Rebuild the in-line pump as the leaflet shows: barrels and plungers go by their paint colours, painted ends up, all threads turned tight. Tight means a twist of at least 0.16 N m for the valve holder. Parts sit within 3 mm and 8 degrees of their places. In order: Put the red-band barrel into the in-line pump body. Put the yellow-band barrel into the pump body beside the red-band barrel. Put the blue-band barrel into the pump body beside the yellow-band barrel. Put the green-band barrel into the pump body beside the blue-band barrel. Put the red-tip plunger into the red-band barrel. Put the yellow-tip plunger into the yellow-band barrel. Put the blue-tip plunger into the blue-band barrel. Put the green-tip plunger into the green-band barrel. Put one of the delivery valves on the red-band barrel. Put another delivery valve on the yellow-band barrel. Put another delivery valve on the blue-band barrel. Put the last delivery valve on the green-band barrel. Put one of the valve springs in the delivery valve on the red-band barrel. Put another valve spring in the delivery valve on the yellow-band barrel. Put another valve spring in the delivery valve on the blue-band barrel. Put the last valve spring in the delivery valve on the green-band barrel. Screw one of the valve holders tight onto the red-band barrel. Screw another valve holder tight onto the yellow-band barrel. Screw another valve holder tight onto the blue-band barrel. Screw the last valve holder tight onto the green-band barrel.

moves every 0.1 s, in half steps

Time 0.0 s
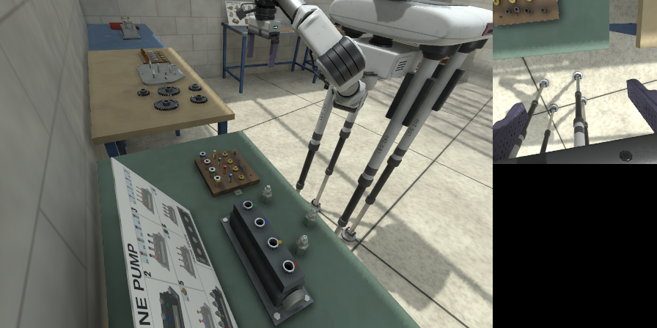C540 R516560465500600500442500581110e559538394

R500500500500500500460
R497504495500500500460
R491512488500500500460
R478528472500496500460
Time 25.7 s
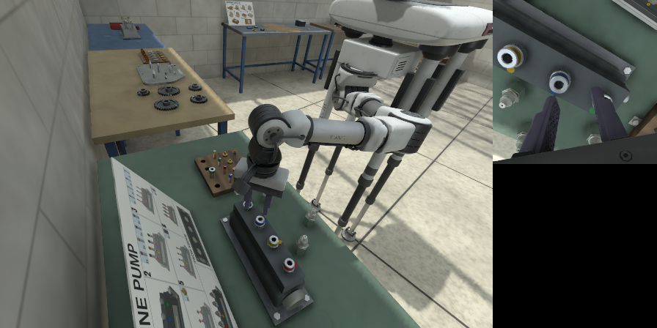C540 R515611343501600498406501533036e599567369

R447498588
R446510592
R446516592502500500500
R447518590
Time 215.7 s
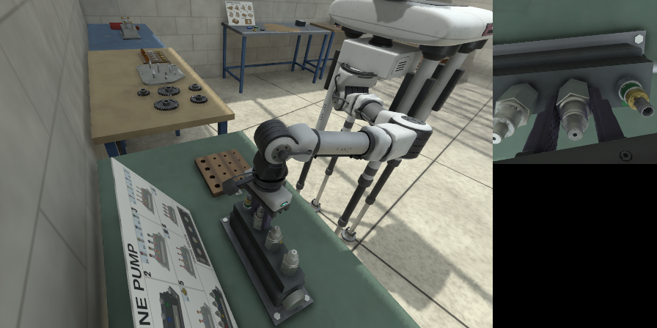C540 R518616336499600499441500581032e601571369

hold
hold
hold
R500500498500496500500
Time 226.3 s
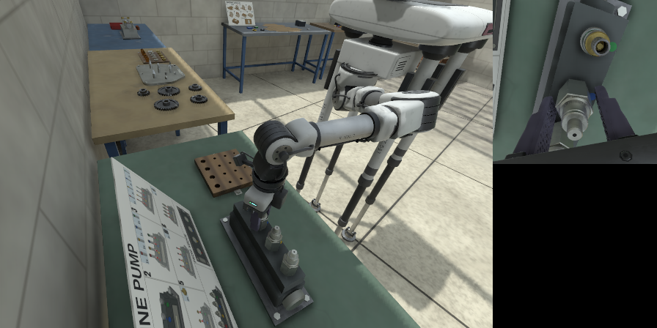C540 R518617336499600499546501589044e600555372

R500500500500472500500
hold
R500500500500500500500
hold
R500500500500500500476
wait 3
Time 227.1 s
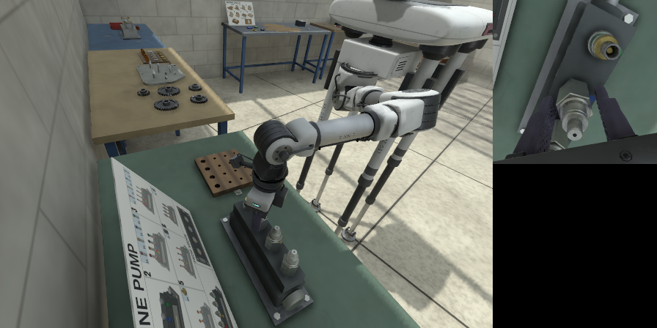C540 R518617336499600499541501591043e600555372

hold
hold
R500500500500504500500
R500500500500536500500
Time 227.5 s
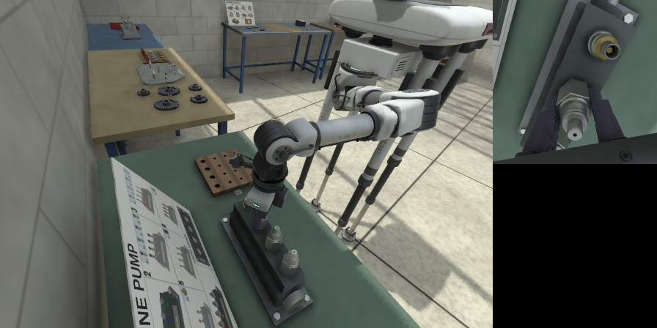C540 R518617336499600499541501591032e600555372

R500500500500578500500
R500500500500602500500
R500500500500606500500
R500500500500606500500
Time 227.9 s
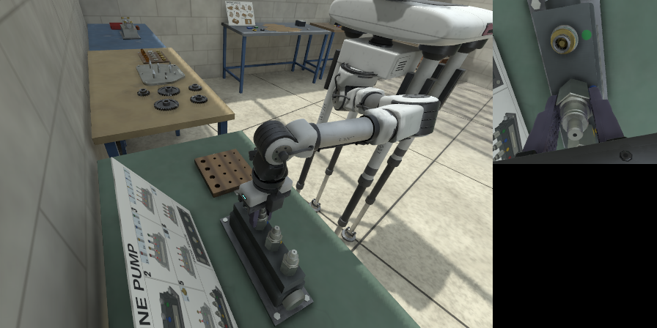C540 R518617336499600499589501545032e601558371

R500500500500608500500
R500500500500608500500
R500500500500606500500
R500500500500606500500
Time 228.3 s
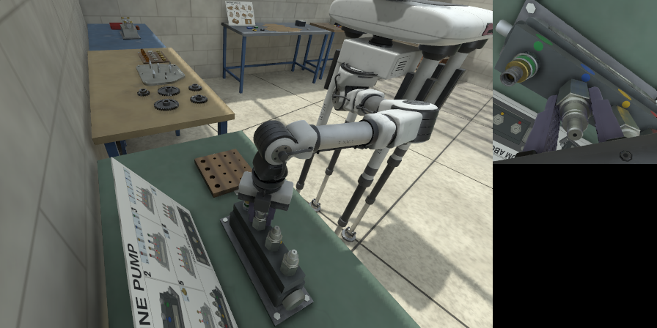C540 R518617336499600499594500467032e601561370

R500500500500608500500
R500500500500608500500
R500500500500606500500
R500500500500606500500
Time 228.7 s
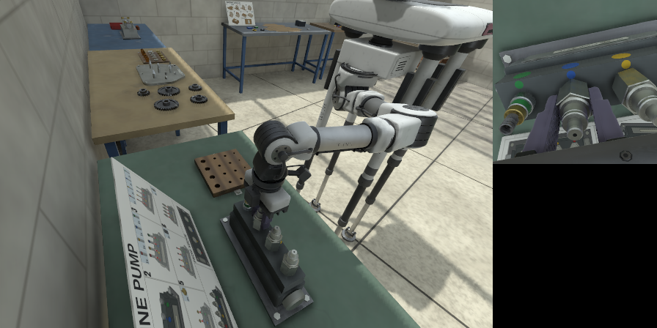C540 R518617336499600499550500413032e601564370

R500500500500608500500
R500500500500608500500
R500500500500606500500
R500500500500606500500
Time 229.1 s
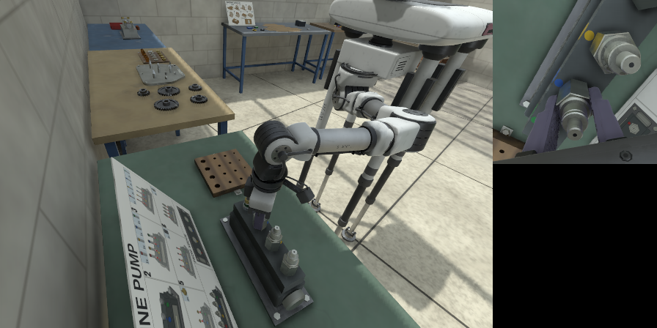C540 R518617336499600499463499407032e602567369

R500500500500608500500
R500500500500608500500
R500500500500608500500
R500500500500606500500
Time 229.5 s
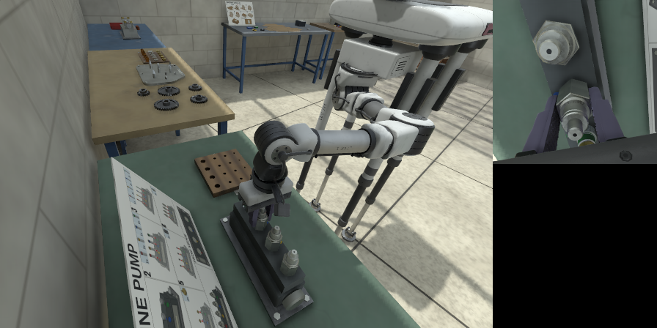C540 R518617336499600499407499463032e602569369

R500500500500606500500
R500500500500596500500
R500500500500582500500
R500500500500566500500
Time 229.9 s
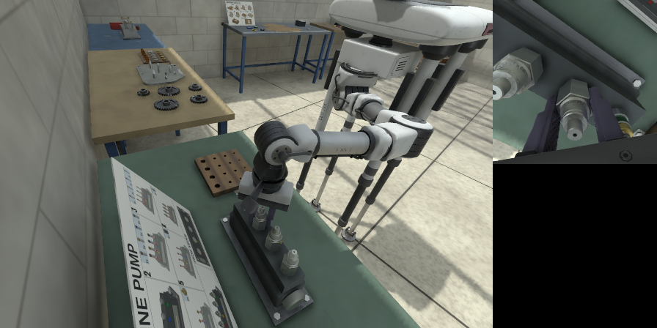C540 R518617336499600499405499533032e601570369

R500500500500554500500
R500500500500540500500
R500500500500530500500
R500500500500518500500
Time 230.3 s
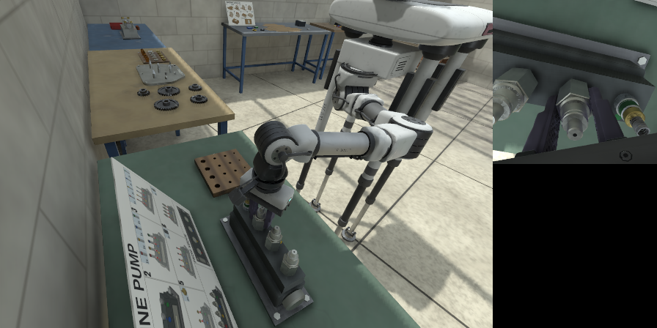C540 R518617336499600499419500558032e601571369

hold
hold
R500500500500502500512
hold
hold
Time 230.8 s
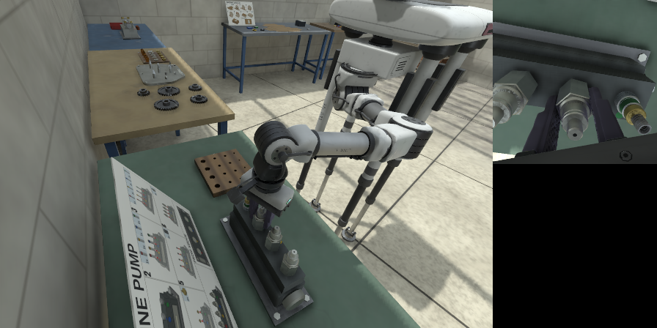C540 R518617336499600499422500562032e601571369

hold
hold
hold
R500496500
R500486500
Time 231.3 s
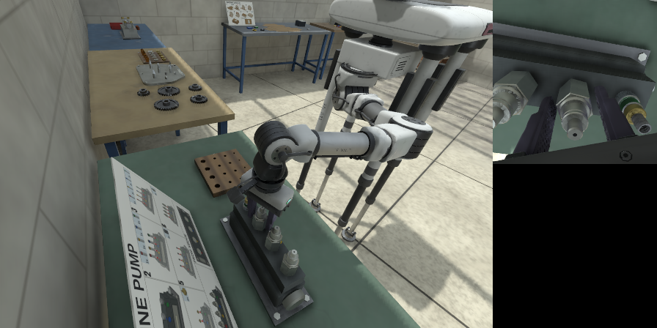C540 R518617336499600499422500563044e601571369

R500470500
R500450500
R500432500
R498420502
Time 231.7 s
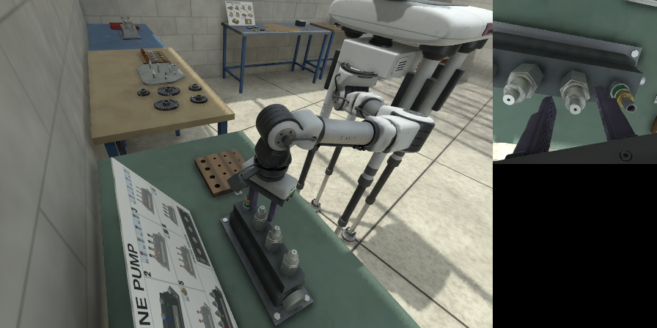C540 R518609336499600499422500563044e600565370

R500420500
R500432500
R500450500
R500468500
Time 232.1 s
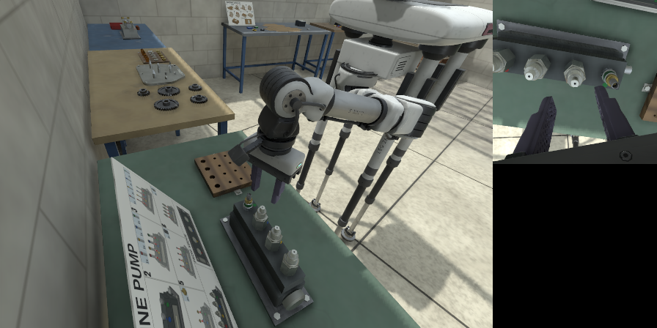C540 R518592336499600499422500563044e598558371

R500482500
hold
hold
hold
hold
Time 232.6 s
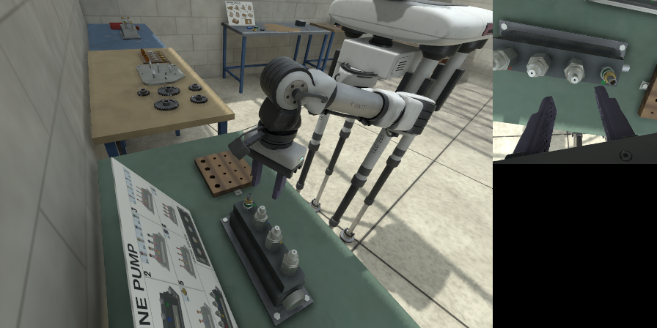C540 R518589336499600499422500563044e597557372

hold
B506498497
B518493490
B533488482
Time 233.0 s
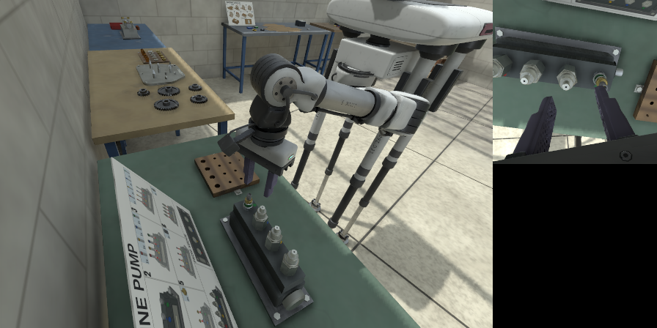C540 R514589337499600499423499564044e592557372

B544483476
B551480473
B552479472
B548481474
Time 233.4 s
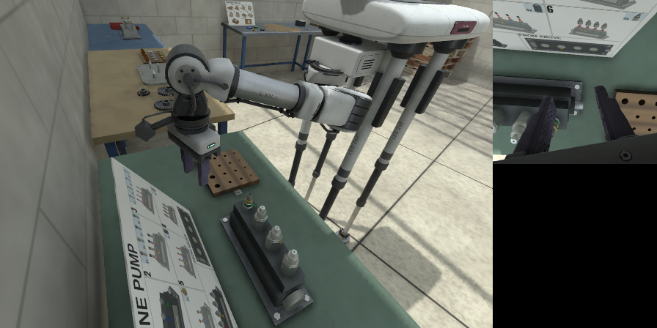C540 R475590344499600500429500571044e561557372

B539485478
B527490485
B512495493
hold
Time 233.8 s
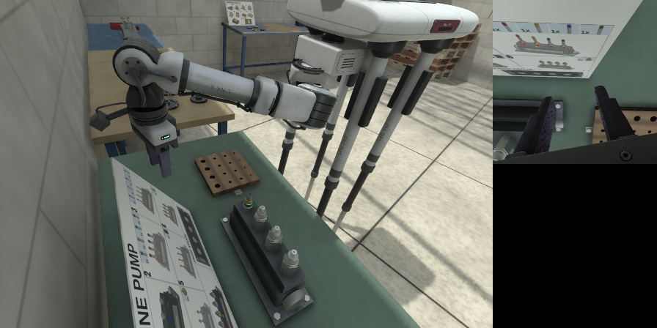C540 R459590349499600500432500573044e542557373

hold
hold
hold
hold
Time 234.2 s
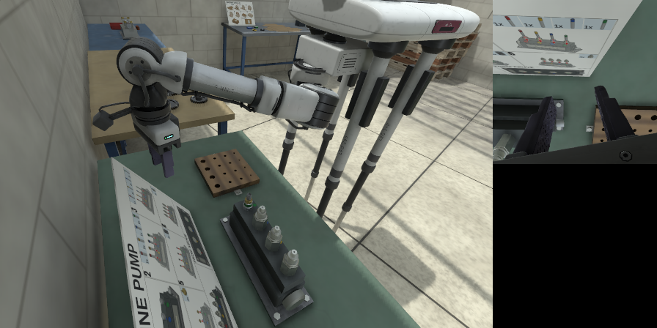C540 R460590348499600500432500573044e543557373

hold
hold
hold
R491500510498490502510
R483498521498480502500
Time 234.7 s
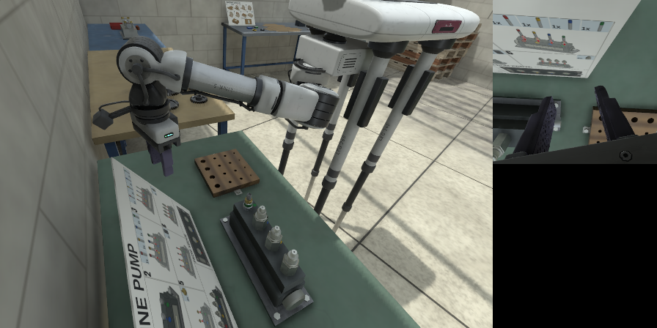C540 R459590350498600499428500570044e543557373

R475498529495472503500
R468498534495464505500
R467498536495462505500
R467498536495462503500
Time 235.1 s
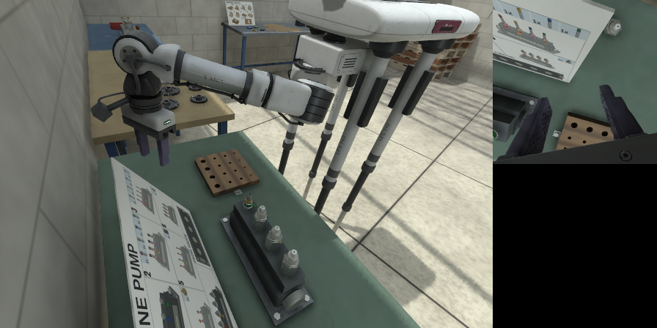C540 R452589357497600494413500549054e540555374

R467498536495462503500
R467498538495462505500
R467502536495462505500
R466506533495464505500
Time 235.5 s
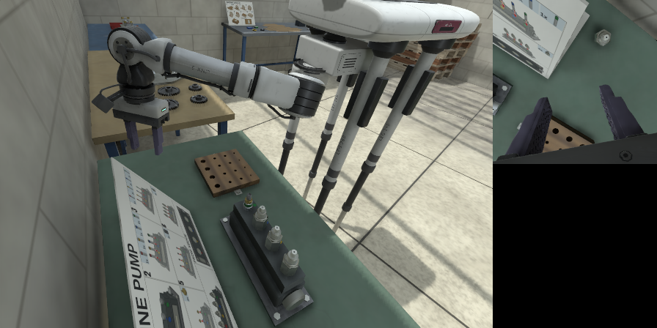C540 R445589364496599490403498525054e535553377

R463514528495464505500
R464522523495462505500
R466530513495462503500
R470536505495462503500
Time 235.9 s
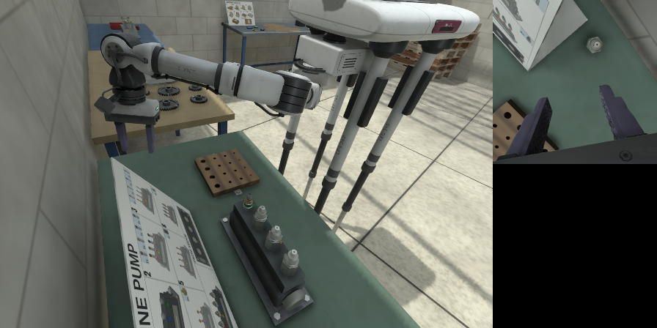C540 R438593369496599485400496497054e528553379

R474540496495462505500
R480542489493462505500
R483544484493462505500
R486544480495464505500
